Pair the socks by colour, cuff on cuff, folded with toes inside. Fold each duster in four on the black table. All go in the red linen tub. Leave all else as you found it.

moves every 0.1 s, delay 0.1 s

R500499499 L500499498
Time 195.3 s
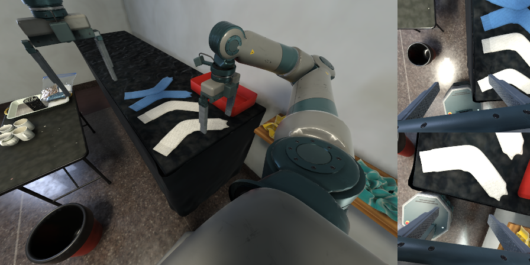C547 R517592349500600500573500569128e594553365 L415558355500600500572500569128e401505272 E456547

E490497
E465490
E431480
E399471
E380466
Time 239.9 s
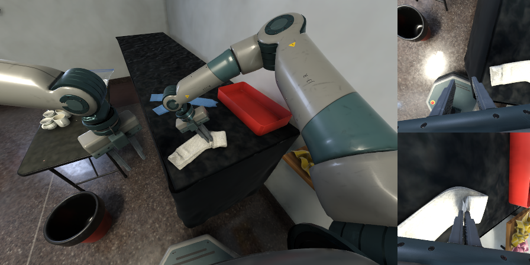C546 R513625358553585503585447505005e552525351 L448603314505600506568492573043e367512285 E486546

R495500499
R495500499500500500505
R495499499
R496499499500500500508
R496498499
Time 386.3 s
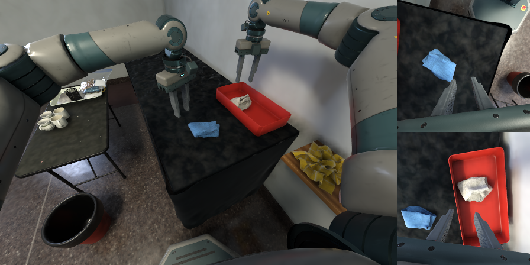C546 R555583415500600500599500515054e597520340 L483589363503600503434504425039e408532318 E486546

L437496474498487501500e445498475
L434496473498487501500
L432497472498488501500
L434498472498488502500
L451499478
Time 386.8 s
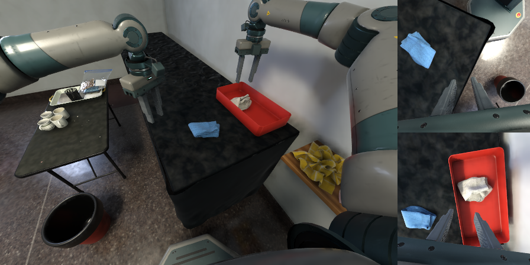C546 R555583415500600500599500515054e597520340 L459588354501600501448502415039e386531308 E486546

L471499487499495501500
hold
hold
hold
hold
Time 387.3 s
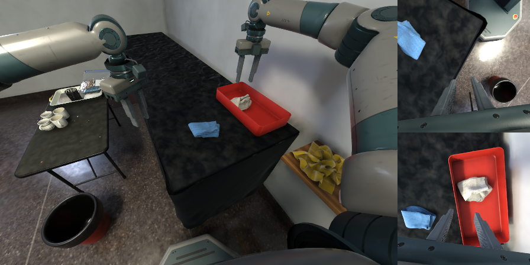C546 R555583415500600500599500515054e597520340 L447588349500600500454500411039e376531302 E486546

R500502508501508500495
R502505518502516501489
R503509526503522501500
R504511529504525501494
R504512529504525501500
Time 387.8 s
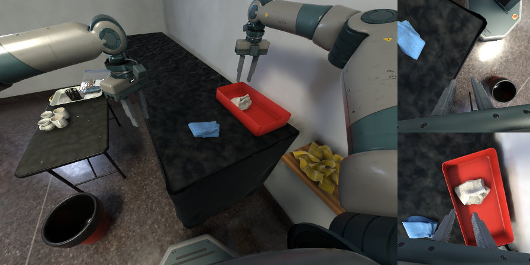C546 R556584420499600501600501503043e595522342 L447588349500600500454500411039e377531302 E486546

R504513528505526501494
R504514526505526502500
R505515524505526502495
R504516523505526502500
R504516521505526501494
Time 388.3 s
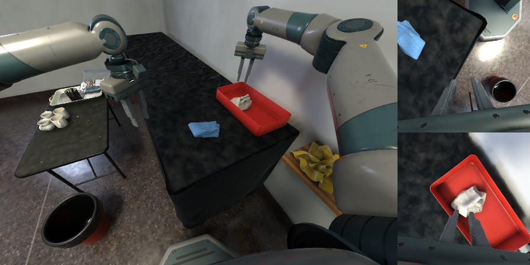C546 R558590432498600508594504466026e588526346 L447588349500600500454500411039e377531302 E486546

R504518519504526501500
R503517518504526501494
R503519515504526502500
R503519513505526502495
R502520511505525502500e492510504
